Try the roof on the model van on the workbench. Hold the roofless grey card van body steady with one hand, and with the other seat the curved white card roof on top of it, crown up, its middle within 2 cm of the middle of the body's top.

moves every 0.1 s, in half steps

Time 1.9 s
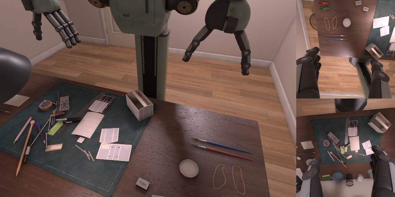C541 R421556396500600500594500466126t500425645i523574647m500574647r477574647e402477472 L547556354500600500406500533126t500576645i523426647m500426647r477426647e576481424

R499498504 L499498504
Li500498499r500498499
Li500490495r500490495
R500500502 Li500486493r500486493
Li500480489r500480489
Li500484491r500484491
Li500487491r500487491
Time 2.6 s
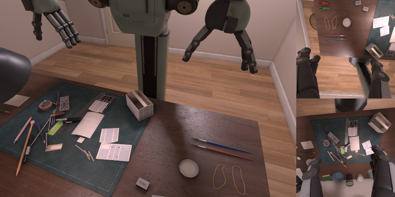C541 R422556396500600500594500466126t500425645i523574647m500574647r477574647e403477471 L547556354500600500406500533126t500576645i523407637m500426647r477407637e576481424

Li500490492r500490492
Li500495495r500495495
hold
Ri500503499r500503499 Li500497497r500497497
Ri500511495r500511495 Li500496496r500496496
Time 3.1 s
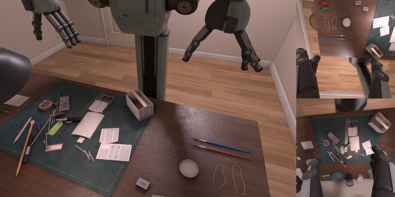C541 R422556396500600500594500466126t500425645i523574647m500574647r477574647e403477471 L547556354500600500406500533126t500576645i523401633m500426647r477401633e576481424

Ri500517491r500517491 Li500496496r500496496
Ri500520489r500520489
hold
Ri500513491r500513491
Ri500507494r500507494
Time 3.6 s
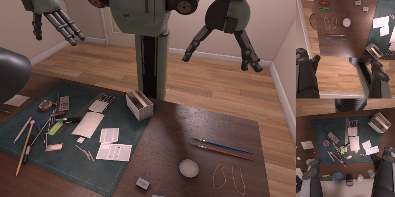C541 R422556396500600500594500466126t500424645i523597634m500574647r477597634e403477471 L547556354500600501406500533126t500576645i523402633m500426647r477402633e576481424

Li500496496r500496496
Ri500504496r500504496 L500498502
R500502502498500500500t500504500m500496500 L512496502498494502500t500496500m500504500
R504508498494500501500t500507500m500493500 L533494502499484506500t500495500m500505500e518498512
R507516493492498501500t500510500m500490500 L557494505500474512500m500505500e533498524
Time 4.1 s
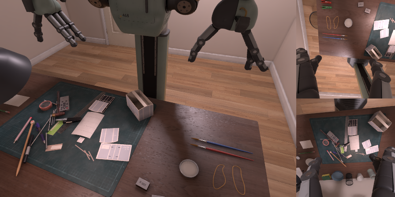C541 R422558395499600498594500466121t500429645i523599633m500568647r477599633e402477472 L551556353497600500403497526123t500572645i523402633m500430647r477402633e578481425

R511522491490498503500t500511500m500490500 L574494509500464516500t500496501i500496496m500506502r500496496e552504530
R513528488490498503500t500510500m500489500 L586500513501458522500t500485503i500498498m500523504r500498498e575520533
R514532486490498503500t500508500m500489500 L593510518501454524500t500499500i500495496m500502500r500495496e584530540
R514536486488498504500t500506499m500490499 L592524524504454528500t500491502i500497498m500514502r500497498e586538545
R512534486488498504500t500506499m500496499 L585534531506454531500t500506498i500493494m500488497r500493494e588550545
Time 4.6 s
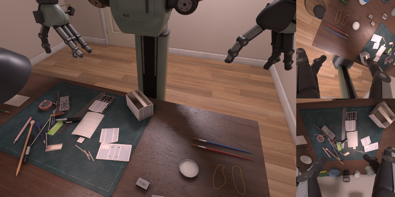C541 R426567391496599489595500468093t500441645i523599633m500553647r477599633e399481469 L575560358474597496405474485104t500564647i523400632m500443649r477400632e599486437

R510534487488498504500t500506500m500497500 L573548537510456533500i500497497r500497497e586562543
R511536489488498504500t500500501i500504497m500493500r500504497 L561560538513458535500i500498498r500498498e582576540
R511538489490498503500t500512501i500501499m500473498r500501499 L547576538515460538500e581596536
R510538487490498501500t500500499i500504497m500499500r500504497 L531590538519464540500e571602533
R511538489490498501500t500503499m500506500 L511586537524468543500e554598525
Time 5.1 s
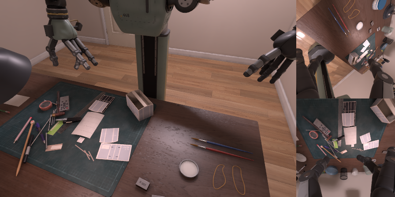C541 R429577387493598479595500469073t500448646i523602630m500539646r477602630e397485466 L588579367443582494432449447119t500569645i523398629m500432647r477398629e622509448

R509538489490498503500t500502499m500511501 L488572536526472545500e541592521
R509538489490498503500t500501500m500507500 L464548533528478543500e526576511
R509538491490498503500 L441526530530486543500
R507538491490500503500i500502498r500502498 L418516525533492540500
R509538491490498501500 L402514519535500538500
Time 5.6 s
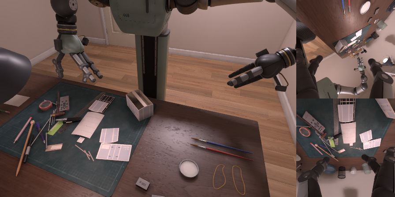C541 R432588383490595471595501470084t500448645i523601631m500550647r477601631e397489461 L572589374416554504463448423120t500570645i523398629m500432647r477398629e629530451

R509540491492498501500 L389516516535508534500
R507540491492498501500 L379516514532512530500
R509538491492498501500 L378514510529518522500e462592422
R507538493490498503500 L373512512528524517500e443598401
R507536495492500503500 L384508509523528507500e424568397
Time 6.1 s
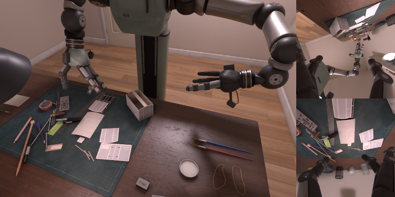C541 R434599380489593464596501472084t500448645i523601631m500550647r477601631e398495456 L539593377409529531460464416120t500570645i523398629m500432647r477398629e621551433

R506530497494500501500 L400512509518528500500e419538402
R504526498494498501500 L414506507514526498500e422506411
R502524498494498501500 L424514508511526495500e419480418
R504524498496500501500 L438526504507524489500e415464420
R504526498496500501500e495532480 L446536501504522487500e408458427
